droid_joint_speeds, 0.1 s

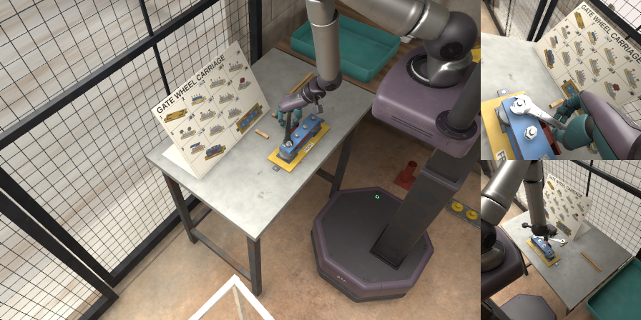R joints -26 69 -8 121 -15 -49 9, 408 156 882, 1 2 -100, 85 52 2, 13, tips 15 32 124, 24 60 126, 6 61 125, -10 44 56, -22 42 51. Torso joints 887. Base. Camera -75 898 1883, 42 -42 -81, -76 -65 -6

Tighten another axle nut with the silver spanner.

[-0.01, 0.00, 0.01, 0.01, 0.08, -0.01, 0.01, 0.99, 0.000, 0.000, 0.000, 0.000, 0.000, 0.000, 0.000, 0.000, 0.000, 0.000, 0.000, 0.000, 0.000, 0.000, 0.000, 0.000, 0.000, 0.000, 0.00]
